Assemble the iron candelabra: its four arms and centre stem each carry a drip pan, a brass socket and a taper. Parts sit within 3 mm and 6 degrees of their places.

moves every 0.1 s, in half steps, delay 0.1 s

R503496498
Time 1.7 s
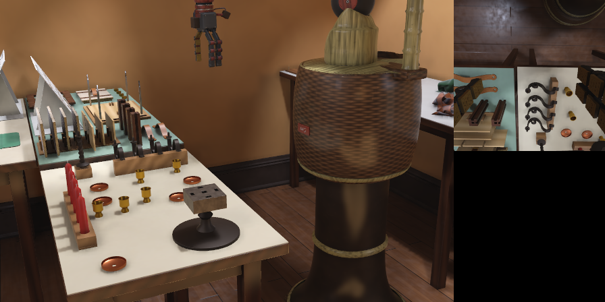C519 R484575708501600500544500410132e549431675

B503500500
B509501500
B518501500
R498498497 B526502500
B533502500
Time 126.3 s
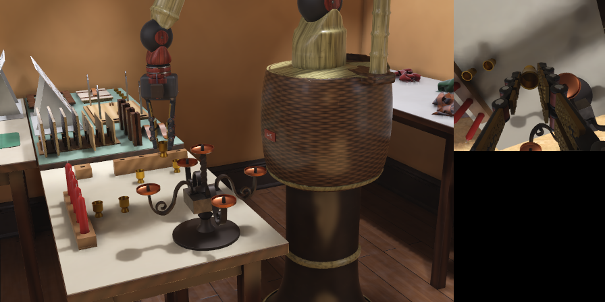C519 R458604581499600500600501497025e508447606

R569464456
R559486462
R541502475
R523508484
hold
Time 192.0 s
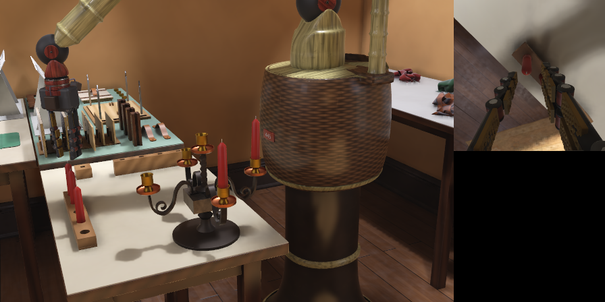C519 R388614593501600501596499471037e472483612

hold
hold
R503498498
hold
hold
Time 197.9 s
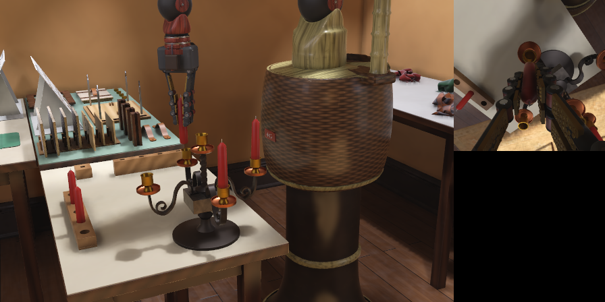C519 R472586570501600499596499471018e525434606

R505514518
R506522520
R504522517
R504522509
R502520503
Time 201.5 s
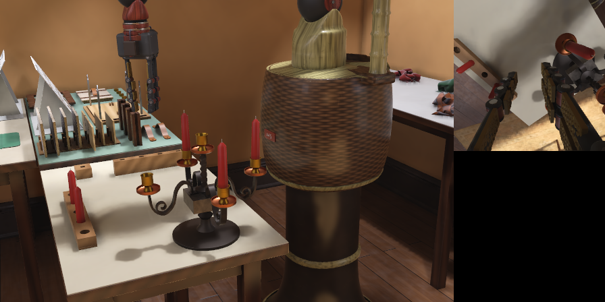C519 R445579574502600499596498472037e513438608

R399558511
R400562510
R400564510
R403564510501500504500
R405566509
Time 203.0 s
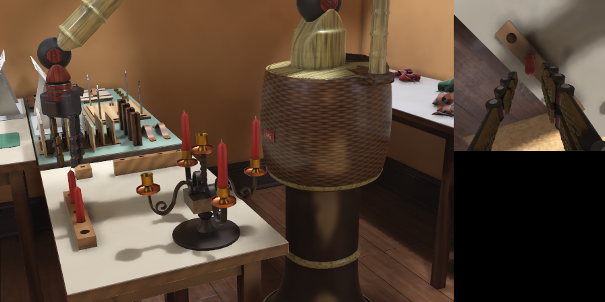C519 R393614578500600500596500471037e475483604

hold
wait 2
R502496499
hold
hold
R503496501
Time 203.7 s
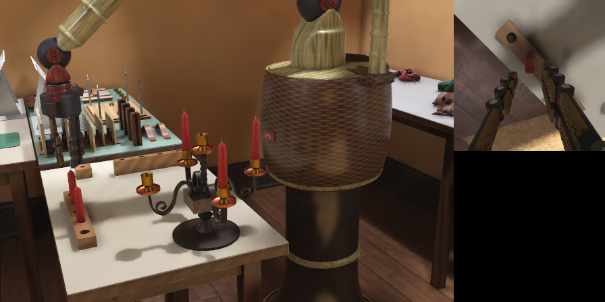C519 R393614578500600501596500471037e475483604

hold
R504504502
R504518502
R504544502
R501568502
R502580503
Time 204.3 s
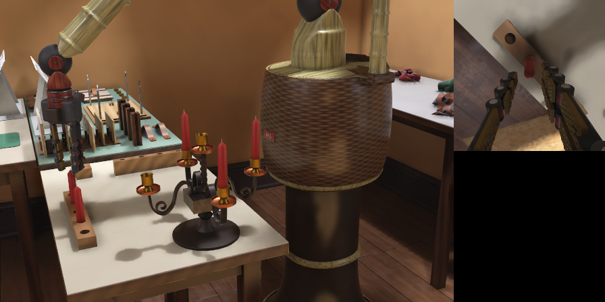C519 R393620578500600501596500471037e474486604

R501570502
R503548501498500501463
R503528501
R504514502
hold
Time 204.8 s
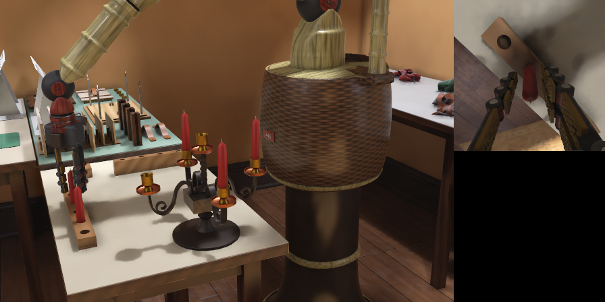C519 R393635578501600500596500471037e470498603

hold
hold
hold
hold
hold
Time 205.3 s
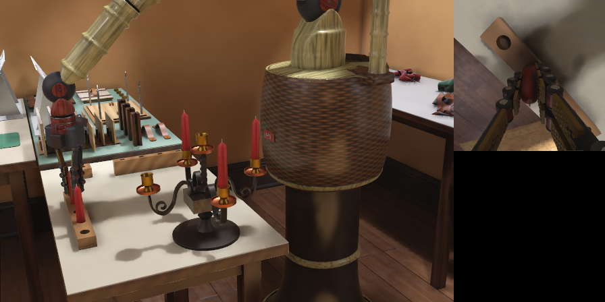C519 R393636578500600500596500471018e470498603

hold
R503482501
R503466501
R503446501
R511438498
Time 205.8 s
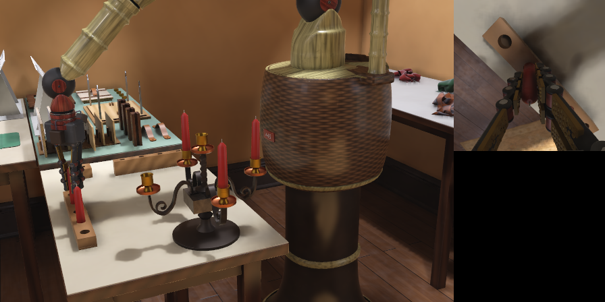C519 R393632578500600500596500471018e471496603

R531430489
R553426479
R572422468
R582420464
R588424462
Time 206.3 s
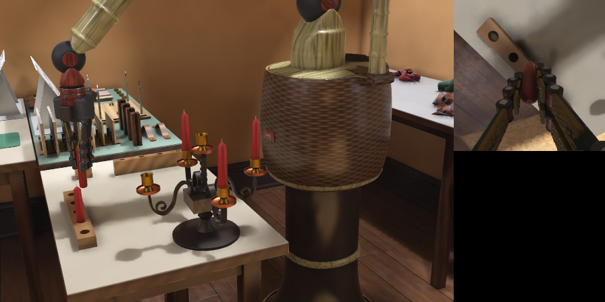C519 R404614573499600500596501472018e479478602

R586426463
R588430462
R591432463
R592434462
R592432462
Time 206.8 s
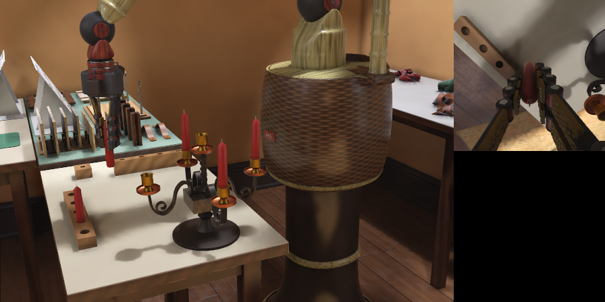C519 R427597563499600500596501472018e495458598

R592434462
R594436460
R594438460
R594438460
R597440461
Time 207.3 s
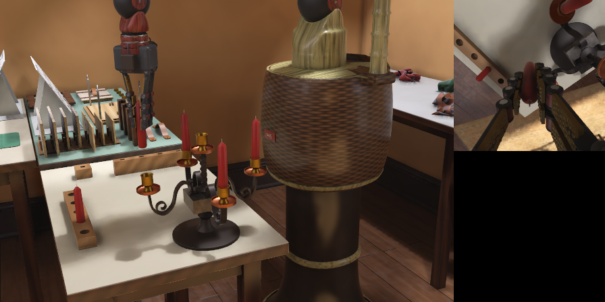C519 R450581552499600500596501472018e513442597

R597442458
R597446458
R596452459
R586462463
R574472469
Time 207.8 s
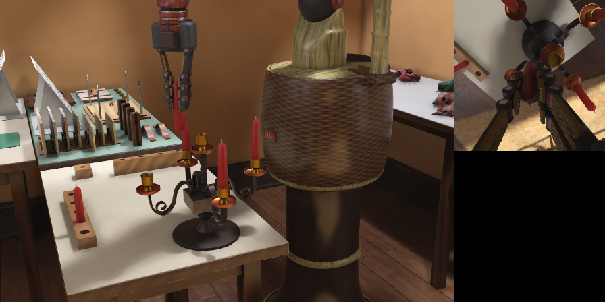C519 R474568541499600500596501472018e531432597

R551484480
R531492489
R514498495
hold
hold
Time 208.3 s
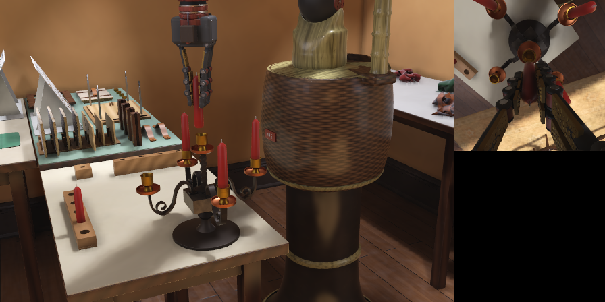C519 R484566537500600500596500471018e537429597

hold
hold
hold
R501496504
R502496506
hold
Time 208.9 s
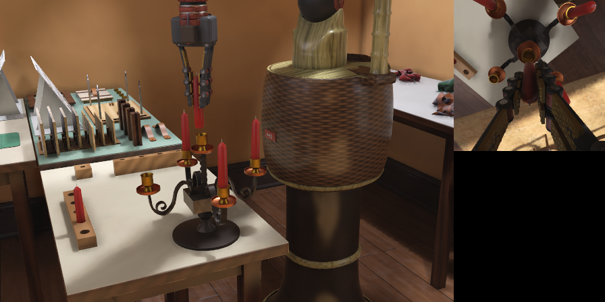C519 R484566537500600500596500472018e537429597

hold
hold
R504506509
R505514518
R506522520
R504520517
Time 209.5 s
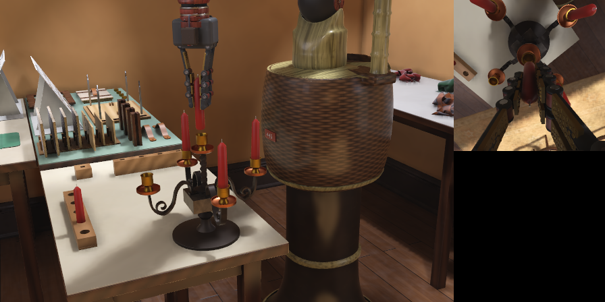C519 R484568539500600500596500472018e537429598

R504520509
R502520506
R502518503
R501516502
R501512502
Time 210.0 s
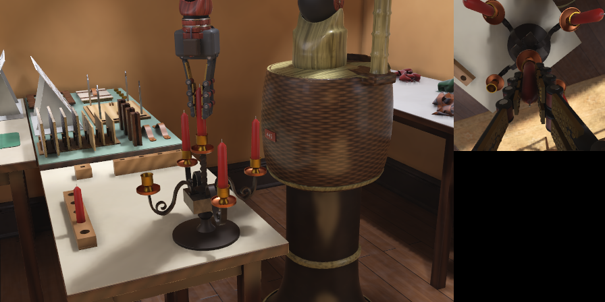C519 R485574540500600500596500472018e535431596

R501512504
hold
hold
R502498503
hold
hold
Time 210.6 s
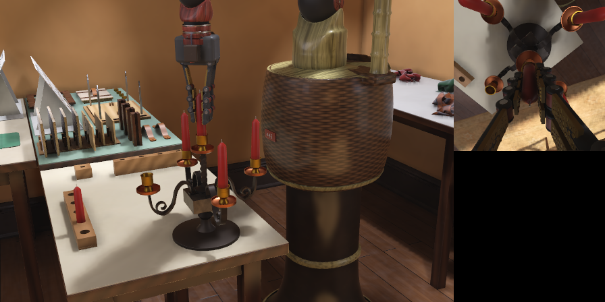C519 R485577540500600500596500472018e534433595

hold
R502498503500500500512
hold
hold
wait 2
R499496503
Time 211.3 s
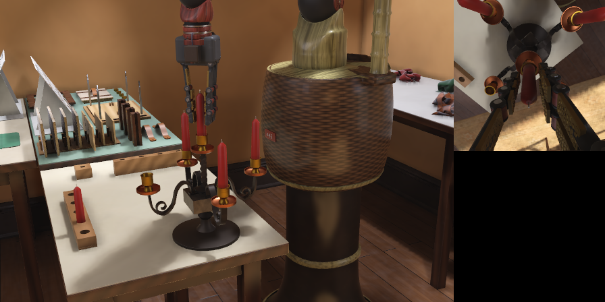C519 R485577540500600500596500472030e534433595

hold
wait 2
R501484502
R502466503
R502436503
R502412503
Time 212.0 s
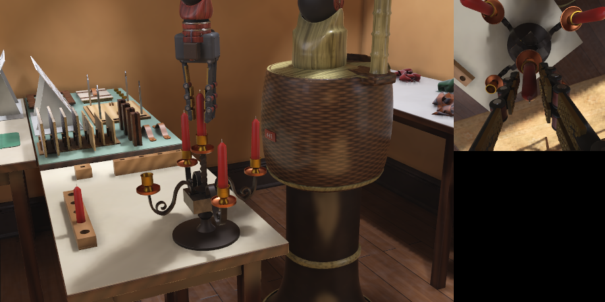C519 R485574540500600500596500472030e535431596

R499402503
R495408503500500500507
R476430504
R453454505502500499500
R425488510
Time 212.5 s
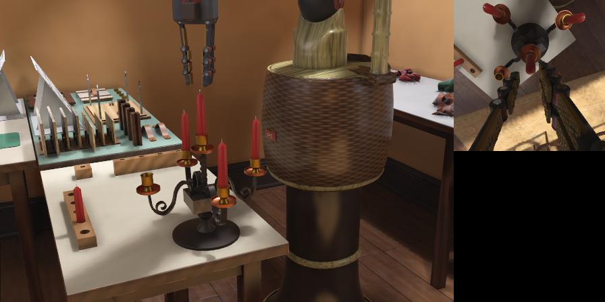C519 R483553541499600500596501472030e542424604

R401512511
R395530513
R398540514
R405548513
R408554514
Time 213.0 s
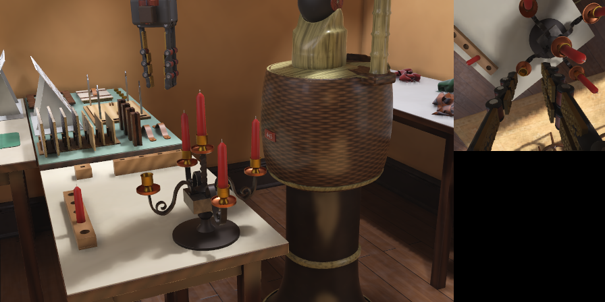C519 R460557543501600501596499472037e527431599

R410560513
R411564512
R414568512
R417572513
R420576511
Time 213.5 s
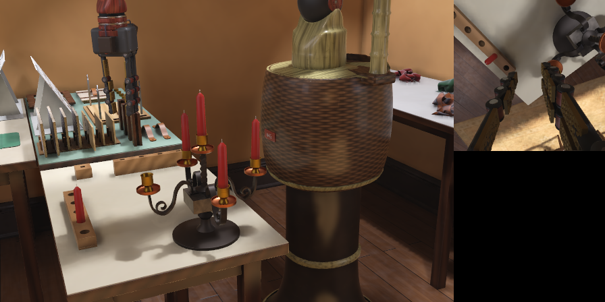C519 R437573545501600501596499471037e508445594

R425578510
R429582509
R434584509
R438586508
R442586508
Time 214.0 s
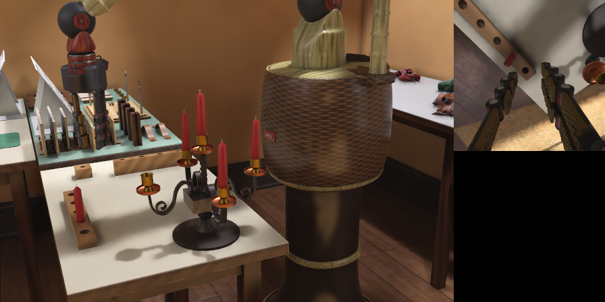C519 R417594547501600501596499471037e492464590

R454578507
R466564506
R478540503
R488524503
R495508503
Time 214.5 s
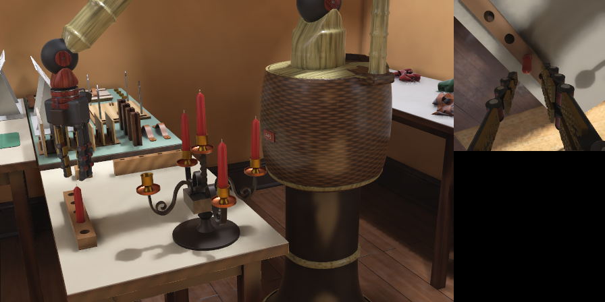C519 R406613549501600501596499472037e482482588

hold
hold
hold
R501512502
R501530502
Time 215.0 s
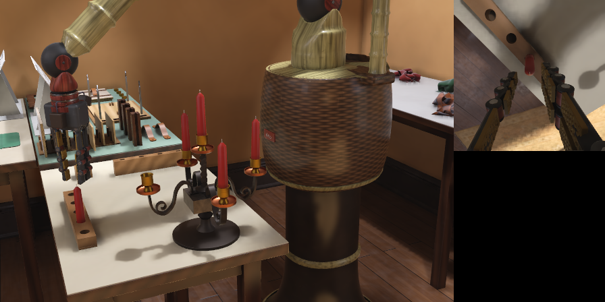C519 R405614549500600501596500472037e481483588

R502560503
R502576503
R502578503
R501560502498500501463
R502538503
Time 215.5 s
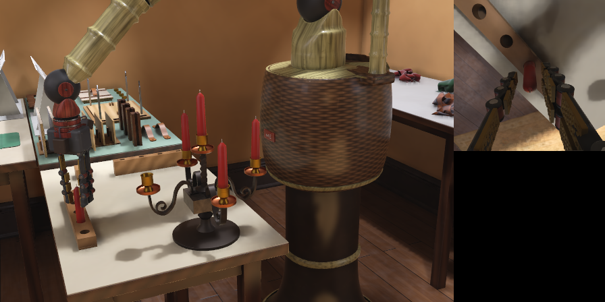C519 R405631548501600501596500472037e478494586

R503522505
R502508503
hold
hold
hold
